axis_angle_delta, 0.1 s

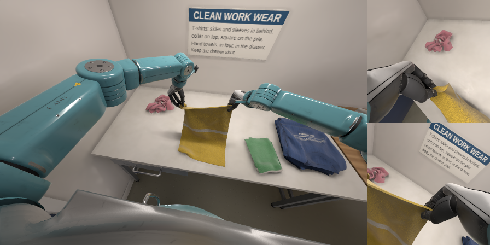R 582 -133 1113, 13 21 -97, 99 0 14, 0, tips 15 37 125, 21 47 125, 4 48 126. L 581 117 1094, -12 -36 -93, -29 -88 38, 0, tips 16 -35 124, 22 -49 125, 5 -48 126. Base. Head 10 50. Camera 100 13 1532, 63 11 -77, 18 -98 0

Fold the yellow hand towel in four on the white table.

right position: 0.0 0.0 0.1; thumb: 0.5 3.8 -2.0; index: -0.4 -2.3 -1.2; middle: 0.0 -1.4 -0.8
left position: 0.0 0.0 0.1; rotation: 0.93 -0.22 -0.28 0.1; thumb: 0.4 -3.7 -1.9; index: -0.4 2.5 -1.4; middle: 0.0 1.3 -0.8
